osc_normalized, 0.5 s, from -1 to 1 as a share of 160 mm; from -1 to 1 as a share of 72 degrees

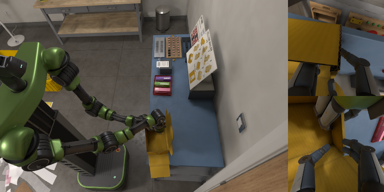R 602 134 884, 2 45 -89, -6 89 45, 29, tips 0 -23 146, 12 24 146, -12 23 146. L 549 156 826, 46 0 -89, -10 99 -5, 8, tips 0 14 144, 12 -11 146, -12 -11 146. Base. Camera 620 -424 2155, -10 54 -83, 100 4 -9

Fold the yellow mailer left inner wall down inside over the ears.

[0.001, 0.005, 0.011, 0.003, -0.002, -0.001, 0.79, 0.000, 0.000, 0.000, 0.000, -0.007, 0.003, 0.000, 0.000, 0.008, 0.000, 0.000, 0.000, 0.000, 0.000, 0.000, 0.64, 0.000, 0.053, 0.009, 0.000, -0.068, 0.002, 0.000, -0.075, 0.002, 0.000, 0.000, 0.000]
